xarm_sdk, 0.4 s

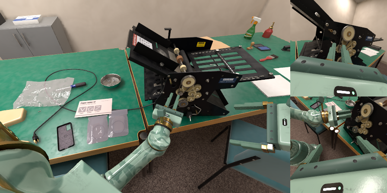R 472 -75 311, 6 79 -61, 94 15 29, 110. L 536 152 250, 97 14 18, 15 -99 -6, 18. Camera 122 43 672, 59 37 -71, 53 -85 0
right.set_servo_cartesian([472.2, -75.3, 311.4, 154.4, -47.8, 118.6])
right.set_gripper_position(850)
left.set_servo_cartesian([536.4, 152.1, 250.3, -17.9, -78.9, -153.7])
left.set_gripper_position(140)

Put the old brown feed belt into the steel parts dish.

right.set_servo_cartesian([472.4, -75.0, 311.3, 154.4, -47.8, 118.6])
left.set_servo_cartesian([539.8, 149.2, 245.3, -11.1, -82.9, -161.8])
